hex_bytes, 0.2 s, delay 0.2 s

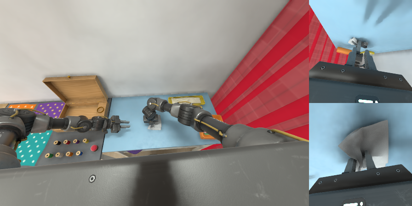R -21 824 335, 7 100 4, 99 -7 7, 25. L -198 733 285, 75 63 21, -27 0 96, 24. Base. Head -5 57. Camera 838, 0 84 54, 100 0 0

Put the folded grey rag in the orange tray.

8008168017E78067FED28800800800800800800C88800800800800800
